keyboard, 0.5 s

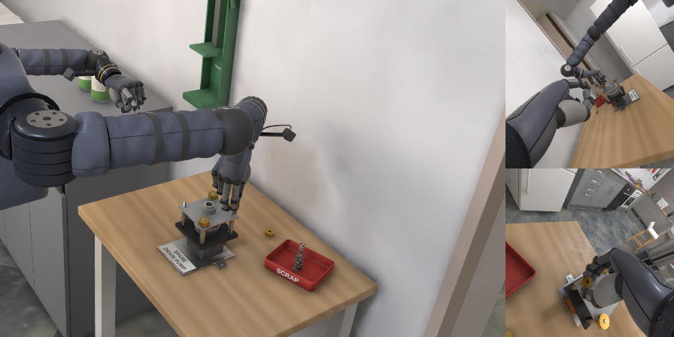R 55 812 1233, 1 100 -3, -34 -3 -94, 17, tips 15 31 124, 23 64 125, 5 62 125, -10 43 56, -22 41 51. L -231 758 1515, 43 77 -47, -52 64 57, 0, tips 32 -78 95, 29 -109 121, 6 -40 64, -10 -38 59, -22 -37 55. Camera 958, 6 50 86, 99 -12 0

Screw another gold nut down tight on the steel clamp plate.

R> f4 x15 thumb -2 -1 0 index 1 -1 -1
